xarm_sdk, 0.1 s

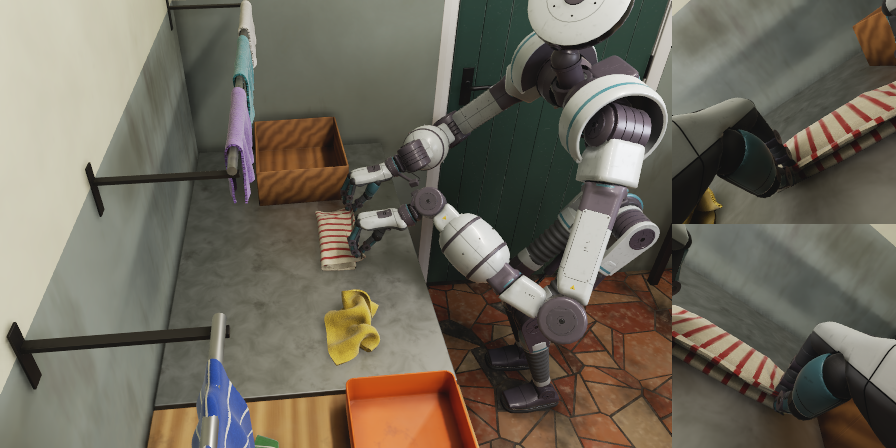R 684 -88 849, 40 0 -92, 92 -1 40, 0, tips 20 47 155, 25 65 155, 6 60 154. L 688 125 846, 39 1 -92, -92 -1 -39, 0, tips 22 -48 154, 31 -65 155, 6 -60 154. Base. Camera 867 1406 1913, -7 -79 -60, -100 9 -1
right.set_servo_cartesian([684.4, -88.5, 848.5, 156.3, -0.2, 89.8])
right.set_gripper_position(0)
right.move_thumb(20.0, 46.5, 154.6)
right.move_index(25.5, 64.7, 155.1)
right.move_middle(6.2, 60.1, 154.4)
left.set_servo_cartesian([687.8, 125.3, 846.2, -157.2, 0.3, -89.3])
left.set_gripper_position(0)
left.move_thumb(22.1, -48.2, 153.8)
left.move_index(30.8, -64.6, 155.4)
left.move_middle(6.0, -59.7, 154.4)
base.move(0.0, 0.0, 0.0)

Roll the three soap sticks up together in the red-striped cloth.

right.set_servo_cartesian([676.9, -88.9, 842.5, 156.7, -0.2, 89.8])
right.move_thumb(24.2, 76.0, 143.6)
right.move_index(28.3, 46.5, 148.1)
right.move_middle(6.7, 52.9, 150.7)
left.set_servo_cartesian([679.5, 125.7, 839.4, -157.7, 0.3, -89.3])
left.set_gripper_position(3)
left.move_thumb(24.6, -73.7, 144.1)
left.move_index(28.9, -46.7, 148.0)
left.move_middle(6.8, -52.5, 150.6)
base.move(0.2, -0.2, 0.0)
